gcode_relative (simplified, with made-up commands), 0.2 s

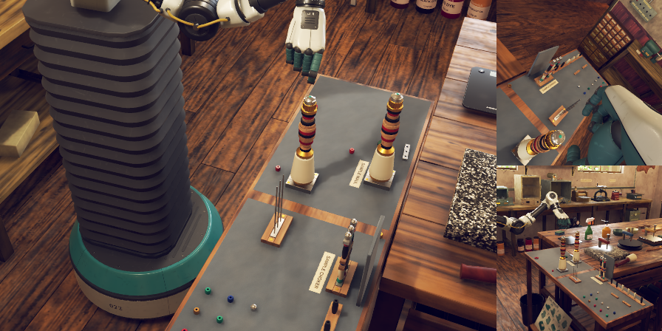R 597 -263 1170, 0 0 -100, 18 -98 0, 29, tips 16 16 107, 16 77 108, 6 43 74, -10 40 66, -21 39 60. Base. Camera 778 -1330 1895, -21 71 -67, 96 29 1

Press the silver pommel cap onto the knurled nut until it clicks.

M2
